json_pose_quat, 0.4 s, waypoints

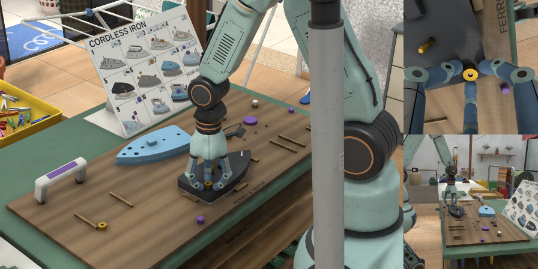R 324 58 63, 1 0 -100, -67 74 -1, 26, tips 0 -21 146, 18 10 146, -18 10 146. Base. Camera -476 990 912, 57 -65 -50, -75 -66 0
{"arm": {"position": [0.324, 0.058, 0.063], "rotation": [0.002, -0.361, 0.933, -0.003], "gripper": 0.026, "thumb": [0.000, -0.021, 0.146], "index": [0.018, 0.010, 0.146], "middle": [-0.018, 0.010, 0.146]}, "base": [0.000, 0.000, 0.000]}

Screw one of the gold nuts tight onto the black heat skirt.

{"arm": {"position": [0.324, 0.058, 0.064], "rotation": [0.002, -0.691, 0.723, -0.001], "thumb": [0.000, -0.020, 0.146], "index": [0.018, 0.011, 0.146]}}
